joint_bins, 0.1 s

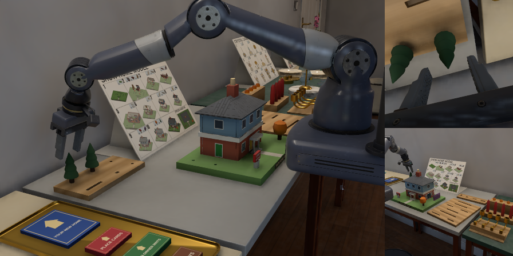R joints -29 77 30 -11 57 34, 709 318 110, 31 0 -95, 2 100 0, 55. Torso joints 591. Base. Camera -77 1117 509, 44 -85 -30, -89 -45 -1

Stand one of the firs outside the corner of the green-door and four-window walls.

128 135 124 128 125 129 126 128 128 128 128
